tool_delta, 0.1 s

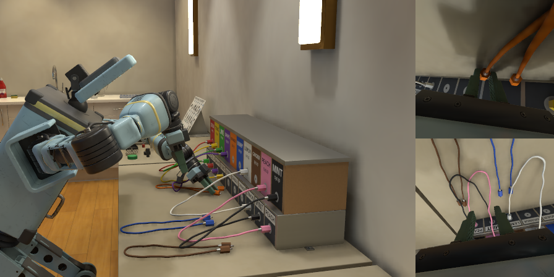R -79 326 1251, 26 96 6, -21 -1 98, 38. L 22 539 1672, 65 70 -31, 43 0 90, 19. Base. Camera 557, 0 19 98, 100 1 0

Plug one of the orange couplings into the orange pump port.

R500500500 L487466504490499490481 B500500500
